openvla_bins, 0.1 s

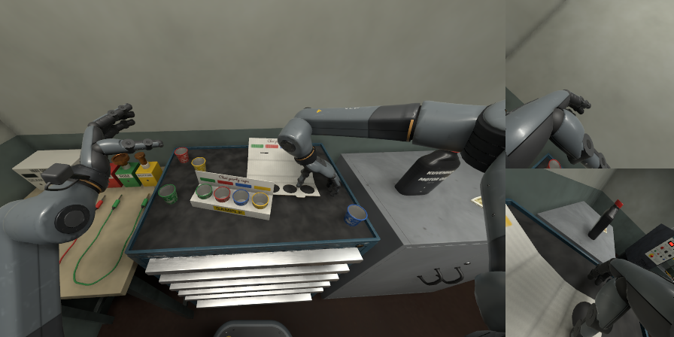R 215 58 584, 0 76 65, 100 6 -6, 88, tips 17 -5 124, 28 99 125, 6 99 125, -17 99 121. L -258 -95 391, 63 -49 61, 71 68 -19, 96, tips 17 13 122, 29 -106 123, 6 -107 125, -18 -107 121. Camera 464, 0 -73 -69

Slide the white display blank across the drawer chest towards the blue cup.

128 125 128 128 128 128 234 128 128 128 128 128 128 128 128 128 128 128 128 128 128 128 128 128 128 255 128 128 128 128 128 128 128 128 128 128 128 128
